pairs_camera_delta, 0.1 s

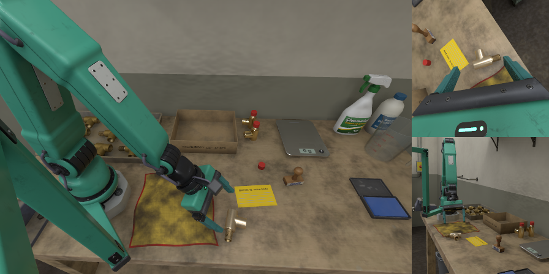R 48 189 514, 61 65 46, -34 73 -59, 99. Camera 590, 0 -72 -70

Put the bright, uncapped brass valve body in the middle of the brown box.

position x=+7 y=+25 z=+3 rotation rx=-0.4 ry=+1.5 rz=+0.5
